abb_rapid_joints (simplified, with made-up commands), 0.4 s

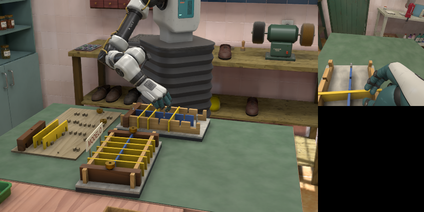R joints 10 39 98 74 -75 -10, 457 -299 108, -16 42 -89, 91 41 3, 12, tips 15 33 124, 24 61 125, 7 61 125, -10 40 66, -22 39 59. Torso joints 441. Base. Camera 1788 -937 640, -86 39 -34, 42 91 0
MoveAbsJ [10.1,38.9,97.8,74.0,-74.8,-10.2], v10, fine, tool0;
g_MoveTo 12.4;
Set_thumb [15.2,33.2,124.0];
Set_index [23.6,60.8,125.0];
Set_middle [6.8,60.6,125.4];
Set_ring [-10.1,40.2,65.8];
Set_little [-21.6,38.9,59.0];
Set_torso [441.5];
Set_base [0.0,0.0,0.0];

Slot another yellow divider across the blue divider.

MoveAbsJ [0.6,44.4,105.5,65.6,-59.9,10.3], v100, fine, tool0;
g_MoveTo 12.1;
Set_thumb [15.3,33.0,124.0];
Set_middle [6.9,60.3,125.5];
Set_ring [-10.1,40.3,65.7];
Set_little [-21.4,38.9,59.1];
Set_base [0.1,-0.1,0.0];
